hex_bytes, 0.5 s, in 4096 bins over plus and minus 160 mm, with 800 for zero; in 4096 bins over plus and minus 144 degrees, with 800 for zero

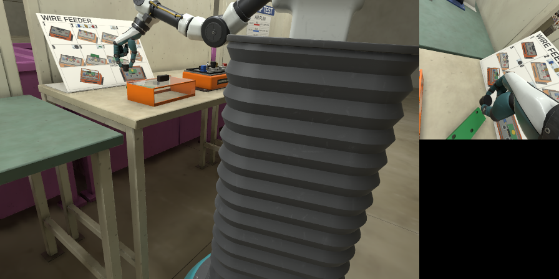R -326 136 1060, -1 100 0, -97 0 -26, 12, tips 15 27 124, 16 64 126, 7 44 64, -9 40 57, -21 40 52. Base. Camera 1089, 2 38 92, 100 -6 0

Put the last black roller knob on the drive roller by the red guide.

7A96016858048016EDFFF80080080080080080080080D7F67F98207ED7FA8147FF800800800
